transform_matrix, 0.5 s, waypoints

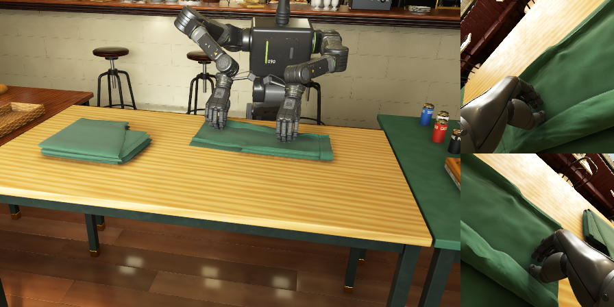R 625 -247 801, -8 3 -100, 95 -31 -9, 12, tips 15 34 125, 21 60 126, 4 60 125, -12 60 121, -28 63 109. L 720 -28 802, -8 3 -100, -95 31 8, 12, tips 15 -34 124, 21 -60 125, 4 -60 125, -12 -61 121, -28 -63 109. Base. Camera 2035 -177 1339, -91 -2 -42, -4 100 2
right matrix: 0.311 0.947 -0.080 0.625 0.951 -0.309 0.030 -0.247 0.004 -0.086 -0.996 0.801; gripper: 0.012; thumb: 0.015 0.034 0.125; index: 0.021 0.060 0.126; middle: 0.004 0.060 0.125; ring: -0.012 0.060 0.121; little: -0.028 0.063 0.109
left matrix: -0.314 -0.946 -0.078 0.720 -0.949 0.312 0.029 -0.028 -0.003 0.083 -0.997 0.802; gripper: 0.012; thumb: 0.015 -0.034 0.124; index: 0.021 -0.060 0.125; middle: 0.004 -0.060 0.125; ring: -0.012 -0.061 0.121; little: -0.028 -0.063 0.109
base: 0.000 0.000 0.000

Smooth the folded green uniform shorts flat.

right matrix: 0.310 0.948 -0.065 0.617 0.951 -0.309 0.022 -0.244 0.001 -0.069 -0.998 0.800; gripper: 0.069; thumb: 0.015 0.006 0.124; index: 0.021 0.098 0.122; middle: 0.004 0.094 0.124; ring: -0.012 0.085 0.122; little: -0.028 0.089 0.109
left matrix: -0.315 -0.947 -0.065 0.713 -0.949 0.314 0.021 -0.026 0.001 0.068 -0.998 0.800; gripper: 0.066; thumb: 0.015 -0.005 0.124; index: 0.021 -0.093 0.125; middle: 0.004 -0.091 0.125; ring: -0.013 -0.088 0.121; little: -0.027 -0.089 0.109
